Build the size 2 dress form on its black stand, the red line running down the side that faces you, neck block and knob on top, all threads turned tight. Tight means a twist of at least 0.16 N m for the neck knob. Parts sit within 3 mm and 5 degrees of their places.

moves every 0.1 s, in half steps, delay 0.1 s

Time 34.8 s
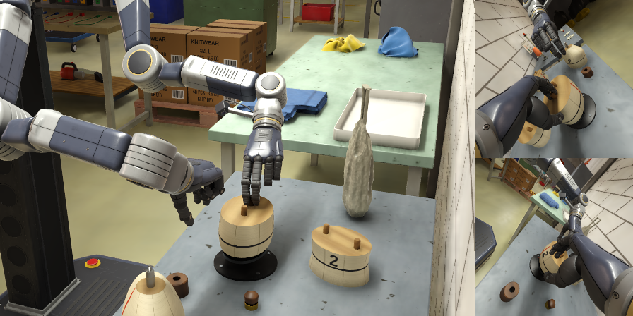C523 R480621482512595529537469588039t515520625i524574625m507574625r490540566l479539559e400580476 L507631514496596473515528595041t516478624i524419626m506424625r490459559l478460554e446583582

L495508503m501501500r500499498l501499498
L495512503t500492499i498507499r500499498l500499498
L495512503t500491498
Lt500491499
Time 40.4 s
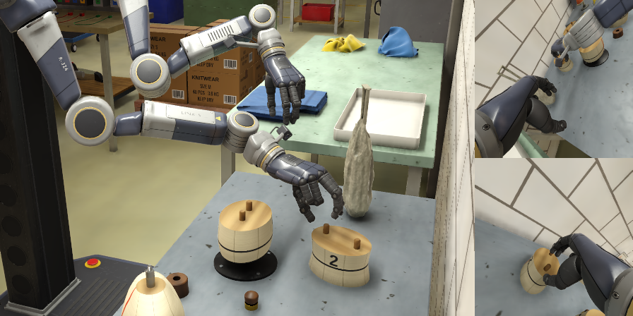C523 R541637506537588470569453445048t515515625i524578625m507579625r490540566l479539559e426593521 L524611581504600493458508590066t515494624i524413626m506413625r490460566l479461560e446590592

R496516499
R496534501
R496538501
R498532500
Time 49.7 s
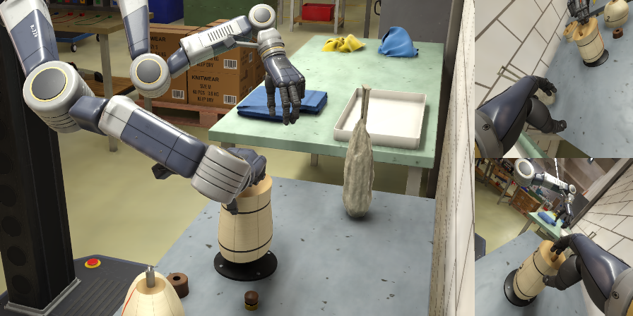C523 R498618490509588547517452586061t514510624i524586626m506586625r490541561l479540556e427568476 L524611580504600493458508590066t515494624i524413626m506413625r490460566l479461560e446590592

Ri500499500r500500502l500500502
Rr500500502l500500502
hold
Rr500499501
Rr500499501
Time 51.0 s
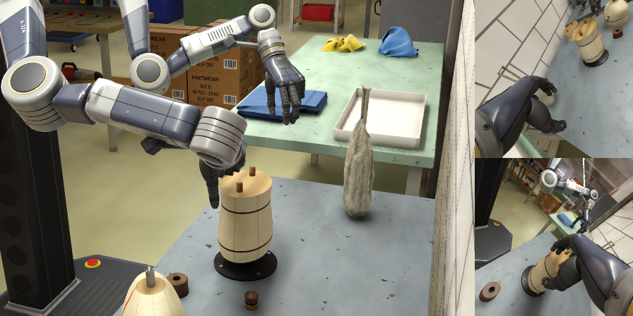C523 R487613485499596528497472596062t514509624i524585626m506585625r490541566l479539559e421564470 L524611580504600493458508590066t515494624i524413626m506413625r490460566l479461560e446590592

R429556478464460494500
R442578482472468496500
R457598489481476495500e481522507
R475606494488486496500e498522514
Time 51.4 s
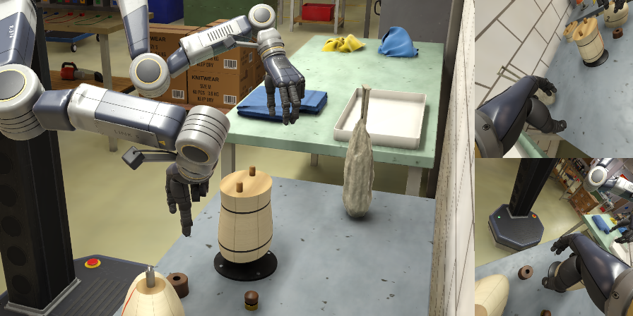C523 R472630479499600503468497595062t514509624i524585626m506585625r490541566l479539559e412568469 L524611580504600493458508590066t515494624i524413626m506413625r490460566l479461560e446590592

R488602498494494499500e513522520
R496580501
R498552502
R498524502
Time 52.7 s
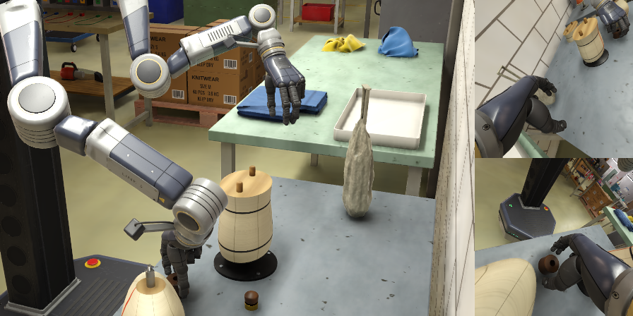C523 R471658479500600501466499594062t514509624i524585626m506585625r490541566l479539559e419574477 L524611580504600493458508590066t515494624i524413626m506413625r490460566l479461560e446590592

hold
R500498502t501504500i500496500m500496500
Rt501512500i500488500m500488500
Rm500488500
Rt500511500i500488500m500488500
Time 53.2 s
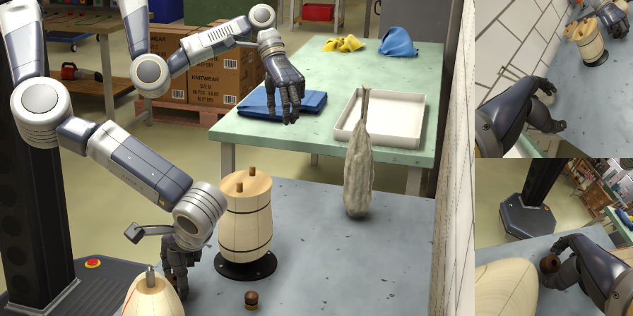C523 R471658479500600500466499594054t515512624i524581626m506581626r490541566l479539559e419574477 L524611580504600493458508590066t515494624i524413626m506413625r490460566l479461560e446590592

Rt500508500i500494500m500495500
Rt500498500i500499500
Rt501505499i499496499m500498499r500500499
Rt501512497i499493498m500495498r500500497l500500497
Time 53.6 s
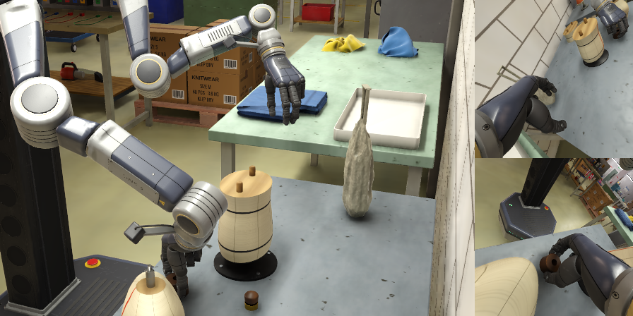C523 R471658479500600500466500594038t515519625i524573626m506572626r490541566l479539559e419574477 L524611580504600493458508590066t515494624i524413626m506413625r490460566l479461560e446590592

R498496502t501519496i499491498m500493497l501500497
R498480502i499491498r500500497
R498460502t502519496i498489498m500491498r500500497l501501498
R498430498t502518496l501500498e474484475
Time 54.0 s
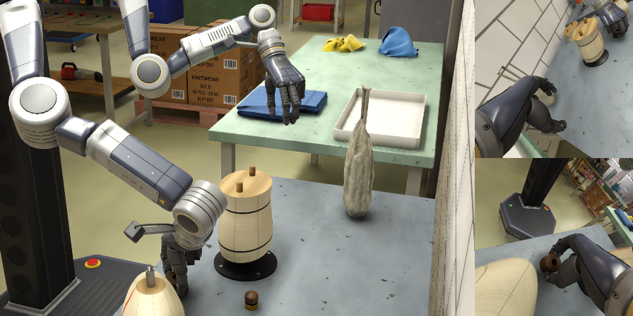C523 R471655479500600500466500594035t515521624i524572625m506571625r490541563l479539556e417574475 L524611580504600493458508590066t515494624i524413626m506413625r490460566l479461560e446590592

R497406493500504500500r500500497l500500498e467476468
R493392479500512500500r500500497l500500498e463472466
R492388462500520500500e465468466
R487398441500528500500r499501497l500501498
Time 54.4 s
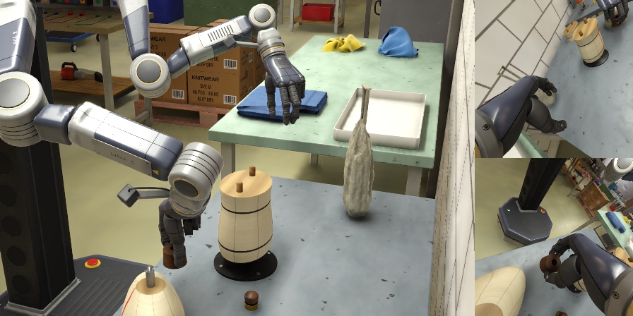C523 R470635475500600500472500596035t515521624i524571626m506570625r491540559l479540554e409568468 L524611580504600493458508590066t515494624i524413626m506413625r490460566l479461560e446590592

R484416424500536500500
R482434410500544500500
R481450408500546500500r500501499l500501499
R481472418500540500500e486474484
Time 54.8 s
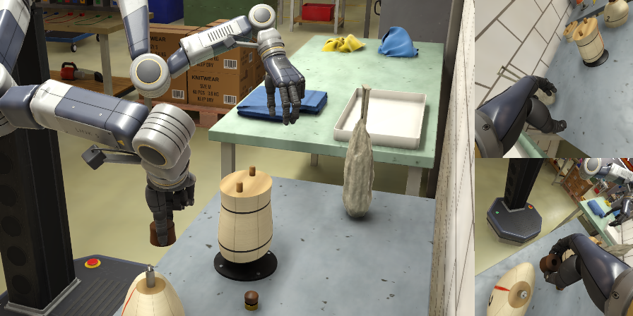C523 R467618457500600500500500600035t515521624i524571626m506570625r490541557l478541552e402562463 L524611580504600493458508590066t515494624i524413626m506413625r490460566l479461560e446590592

R486492437500530500500
R492512462500520500500t501513497i499492498m500495498r500501499
R496524485l500500499
R498518498498502502500
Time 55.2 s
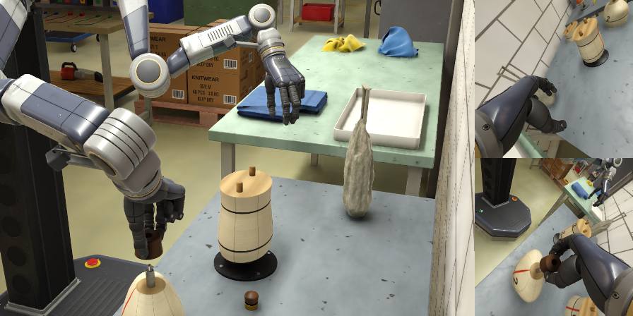C523 R464618445500600501521499598035t515521624i524571626m506570625r490542556l478542551e402561462 L524611580504600493458508590066t515494624i524413626m506413625r490460566l479461560e446590592

hold
hold
hold
R500502502
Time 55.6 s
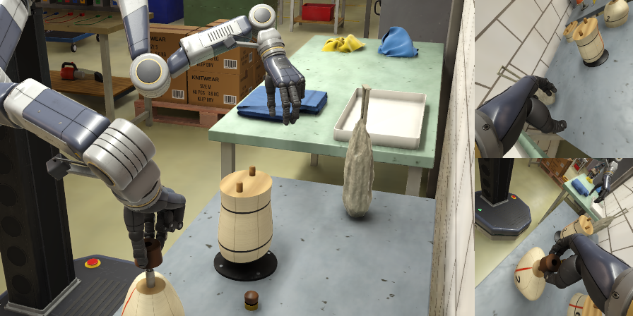C523 R464619445500600500521500598035t515520624i524571625m506570625r490543556l478542551e402561462 L524611580504600493458508590066t515494624i524413626m506413625r490460566l479461560e446590592

R500506500
R500510502
R500514502
R500518502
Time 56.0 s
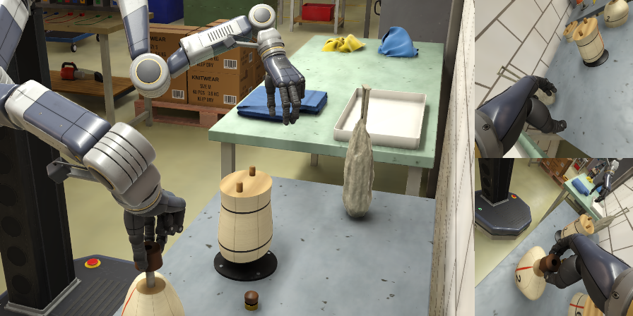C523 R464622445500600500521500598035t515520624i524571625m506570625r490543556l478542551e403561462 L524611580504600493458508590066t515494624i524413626m506413625r490460566l479461560e446590592

R499520504
R499524504
R498528502
R498526502
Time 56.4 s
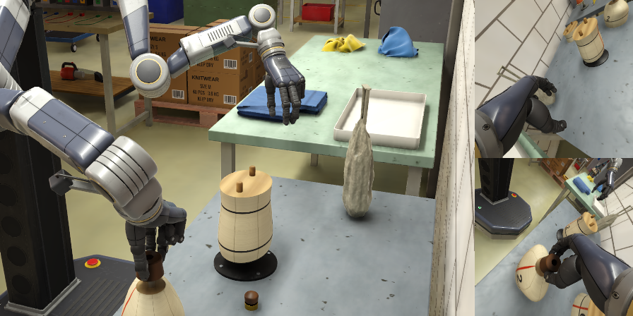C523 R465627445500600500521500598035t515520624i524571625m506570625r490543556l478542551e405563464 L524611580504600493458508590066t515494624i524413626m506413625r490460566l479461560e446590592

R500520502
R500512502
hold
Rt501515498
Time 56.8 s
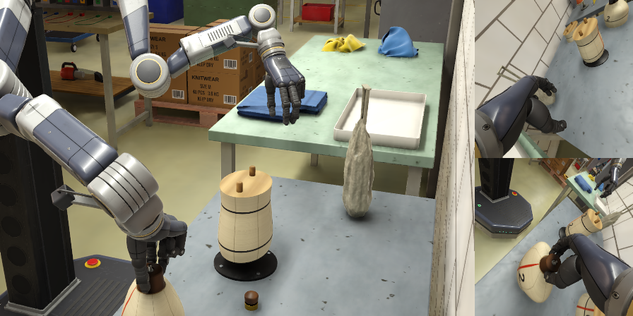C523 R465631445500600500521500598035t515520624i524571625m506570625r490543556l478542551e406564464 L524611580504600493458508590066t515494624i524413626m506413625r490460566l479461560e446590592

Rt502517497i499491499m500494499
Rt501513498i499493499m500495499
Rt500504499i500497499m500498499
Rt500499500i500501500m500501500
Rt500498500i500502500m500502500
Rt500497500i500504500m500504500
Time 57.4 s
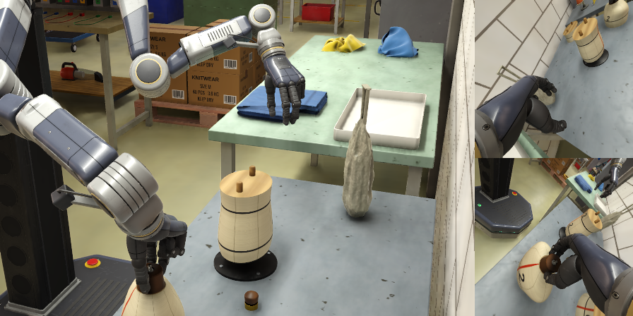C523 R465631445500600500521500598038t515519624i524572626m506571625r490543556l478542551e406564464 L524611580504600493458508590066t515494624i524413626m506413625r490460566l479461560e446590592

Rt500496500i500504500m500504500
Rt500492500i500508500m500509500r500500503l501499504
Rt500495500r500499504l500499503
Rr500498507l501498506
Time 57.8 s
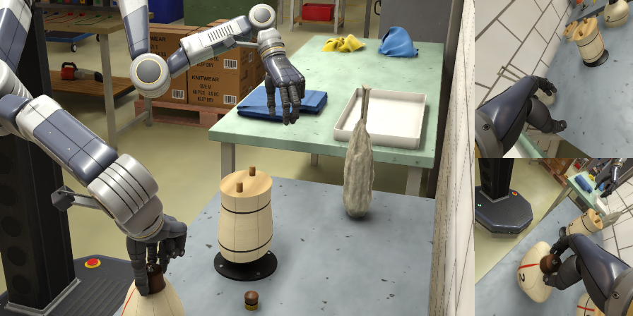C523 R465631445500600500521500598050t515513624i524578626m506578625r490542557l478541552e406564464 L524611580504600493458508590066t515494624i524413626m506413625r490460566l479461560e446590592

Rm500502500r500499504l500499503
Rr500500504
R500496502r500500502l500500502
Rr500500502
Rr500500502
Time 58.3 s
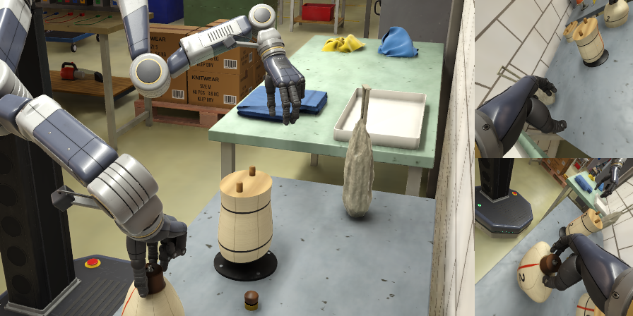C523 R465631445500600500521500598054t515512624i524581626m506581625r490541564l478539557e406564464 L524611580504600493458508590066t515494624i524413626m506413625r490460566l479461560e446590592

R497494504r500500502l501500502
R499476504r500499501
R504460503500502500500r500499501
R522452502500512498500e502482490
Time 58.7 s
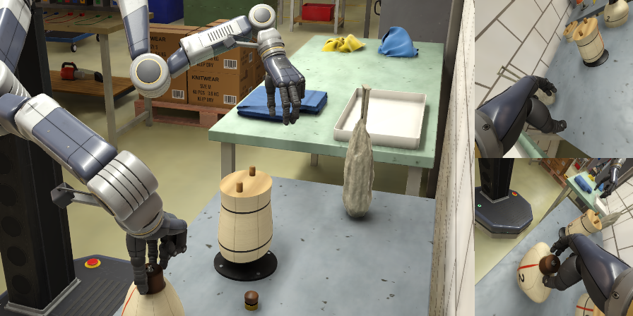C523 R465628445500600500521500598054t515512624i524581626m506581625r490541566l479539559e405563463 L524611580504600493458508590066t515494624i524413626m506413625r490460566l479461560e446590592

R544458503500522498500e513482492
R569488509500536500500
R588518518500546500500
R592538531500552500500
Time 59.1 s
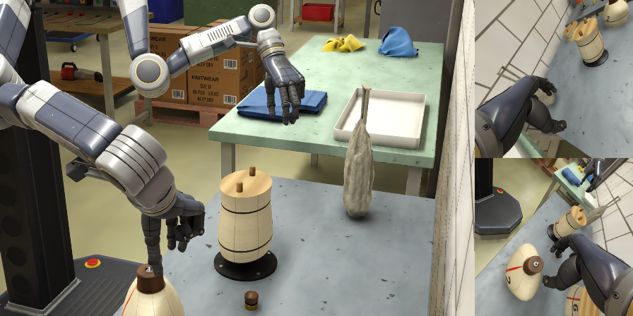C523 R474622445500600500536500593054t515512624i524581626m506581625r490540566l479539559e407561463 L524611580504600493458508590066t515494624i524413626m506413625r490460566l479461560e446590592

R587548540500554500500
R578556553498554500500
R571562562498552498500e501544531
R562564569498548498500
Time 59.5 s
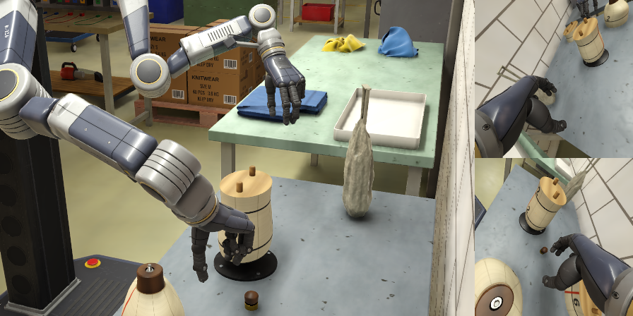C523 R495634455499600500573500569054t515512624i524581626m506581625r490540566l479539559e412570470 L524611580504600493458508590066t515494624i524413626m506413625r490460566l479461560e446590592

R550564567498542498500
R532556552498530498500
R515544531500516498500
R504524513
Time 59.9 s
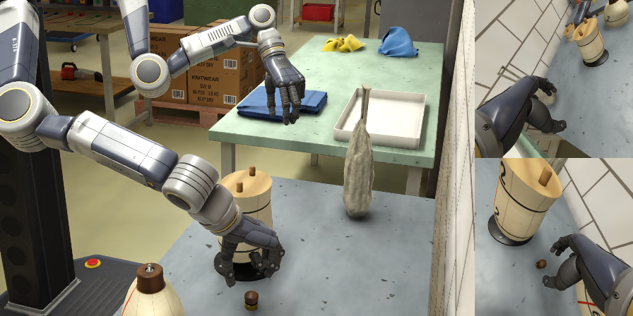C523 R504647467500600500588500547054t515512624i524581626m506581625r490540566l479539559e413577476 L524611580504600493458508590066t515494624i524413626m506413625r490460566l479461560e446590592

R499508504498502500500
hold
hold
R498514502t500505500i500496500m500496500
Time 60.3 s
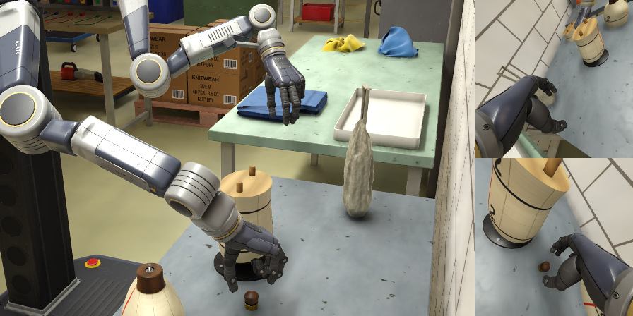C523 R505649467500600500589500545054t515512624i524581626m506581625r490540566l479539559e413578477 L524611580504600493458508590066t515494624i524413626m506413625r490460566l479461560e446590592

R498530502i500495500m500495500
R497536504t500505500i500495500m500495500
R498530502t500501500i500499500m500499500
R498516502t500506499i499497499m500497499r500500499l500500499
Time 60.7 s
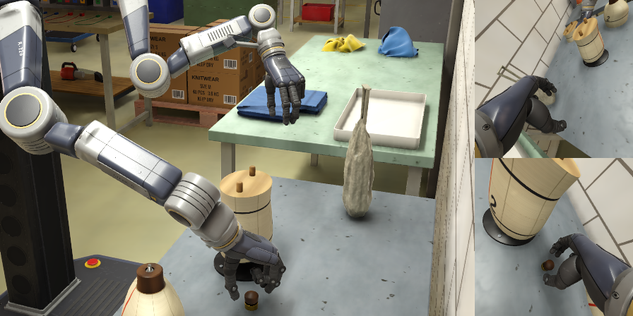C523 R505654468500600500589500545046t515516624i524577626m506577625r490540566l479539559e415579479 L524611580504600493458508590066t515494624i524413626m506413625r490460566l479461560e446590592

Rt500502500i500499500m500499500r499500500l500499500
Rt500505500i500496500m500497500r500500499
Rt500499500i500501500m500501500r500500501l500500501
Rt500502500i500496500m500497500
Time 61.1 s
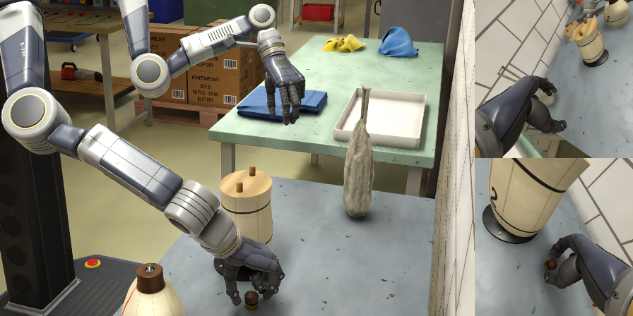C523 R505657468500600500589500545039t515520624i524574625m506574625r490540566l479539559e416579480 L524611580504600493458508590066t515494624i524413626m506413625r490460566l479461560e446590592

Rt500510500i500489500m500489500
hold
Rt500511500i500489500m500489500
Rt500503500m500495500
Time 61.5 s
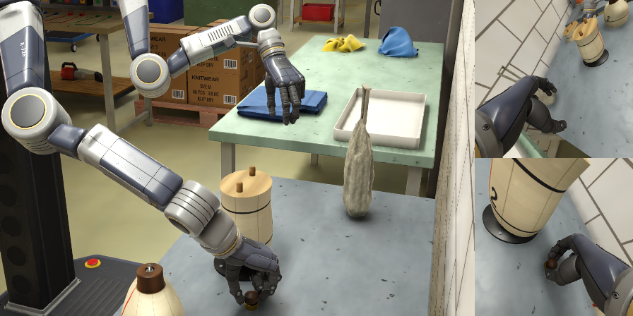C523 R505657468500600500589500545020t515529624i524563626m506565625r490540567l479539560e416579480 L524611580504600493458508590066t515494624i524413626m506413625r490460566l479461560e446590592

Rt500502499i499498499m500499499r500500499l500500499
Rt501511496i499496498m500496497r500500497l500500498
Rt502519493i498493497m500492496l501500497
R498496502t501516495i499494498m500493497r500500497
